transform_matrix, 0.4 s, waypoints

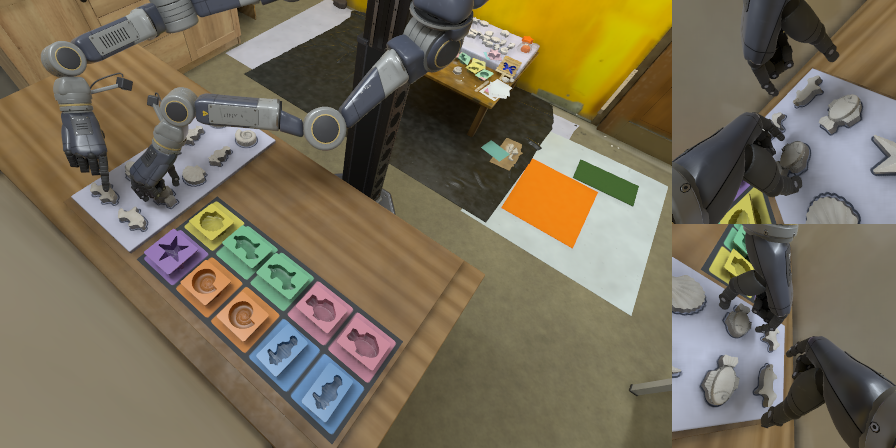R 700 -257 98, 23 -10 -97, 41 91 0, 66, tips 15 -8 124, 15 102 124, 6 43 74, -10 41 66, -22 39 59. L 636 -149 55, 0 0 -100, -98 20 0, 41, tips 15 -8 124, 15 -85 125, 7 -44 74, -10 -40 66, -21 -39 59. Base. Camera 819 495 783, -45 -29 -84, -62 78 6
right matrix: -0.884 0.407 0.229 0.700 0.394 0.913 -0.102 -0.257 -0.250 0.000 -0.968 0.098; gripper: 0.066; thumb: 0.015 -0.008 0.124; index: 0.015 0.102 0.124; middle: 0.006 0.043 0.074; ring: -0.010 0.041 0.066; little: -0.022 0.039 0.059
left matrix: -0.205 -0.979 0.003 0.636 -0.979 0.205 0.001 -0.149 -0.001 -0.003 -1.000 0.055; gripper: 0.041; thumb: 0.015 -0.008 0.124; index: 0.015 -0.085 0.125; middle: 0.007 -0.044 0.074; ring: -0.010 -0.040 0.066; little: -0.021 -0.039 0.059
base: 0.000 0.000 0.000

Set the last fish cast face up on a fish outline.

right matrix: -0.885 0.407 0.226 0.614 0.394 0.913 -0.101 -0.258 -0.248 0.000 -0.969 0.110; gripper: 0.069; thumb: 0.015 -0.010 0.124; index: 0.015 0.104 0.124; ring: -0.010 0.041 0.065; little: -0.021 0.039 0.059
left matrix: -0.205 -0.979 0.003 0.619 -0.979 0.205 0.001 -0.121 -0.001 -0.003 -1.000 0.096; gripper: 0.056; thumb: 0.015 0.004 0.124; index: 0.015 -0.098 0.125
